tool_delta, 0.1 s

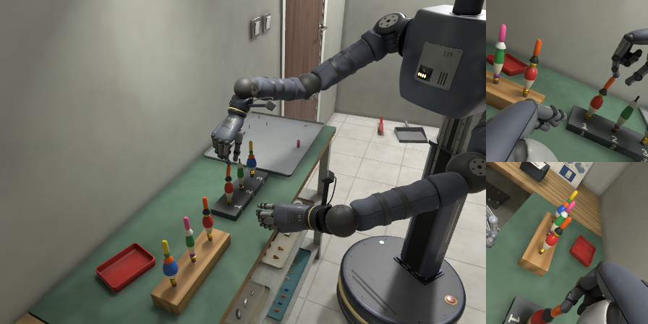R -64 572 909, -2 100 -2, -60 -3 -80, 8, tips 15 28 124, 16 59 123, 7 44 74, -10 40 66, -21 39 60. L 75 642 763, -9 54 84, 100 4 8, 96, tips 15 12 123, 21 -106 124, 4 -106 125, -12 -107 122, -28 -104 102. Base. Camera 755, -3 54 84, 100 5 0

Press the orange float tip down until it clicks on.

R498501502503500500505t500500500i498511502m499500500r500500499l500500499 L498497501500500500500 B500500500
